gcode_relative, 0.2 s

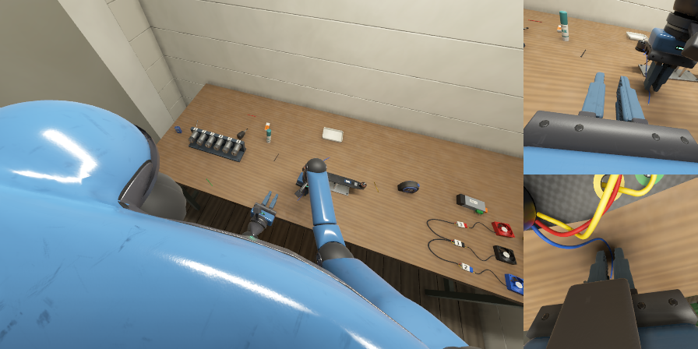R 498 14 844, 0 0 -100, -2 -100 0, 13. L 378 129 914, 98 3 -17, 3 -100 0, 20. Base. Camera 88 31 1654, 43 23 -87, 47 -88 0

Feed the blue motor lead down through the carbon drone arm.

T1 G91 G1 X0.2 Y-0.1 Z-9.8
